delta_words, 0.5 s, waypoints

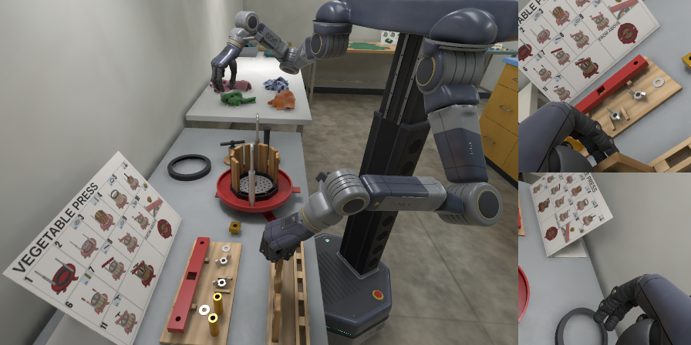R -118 305 1034, 0 100 0, -75 0 -66, 27, tips 15 26 125, 24 68 126, 6 68 125, -10 41 66, -21 39 60. L 56 523 438, 0 100 0, 100 0 -8, 10, tips 15 -31 125, 24 -56 126, 7 -58 125, -10 -40 66, -22 -40 59. Base. Camera 666, 1 55 83, 100 -1 0

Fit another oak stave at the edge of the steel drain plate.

R right 0 open 1t500500500m500500500r500500499l500501498 L up 35 away 15 ccw 1 close 10t502477493i498508496m499511496r500500494l501500496 B500500500
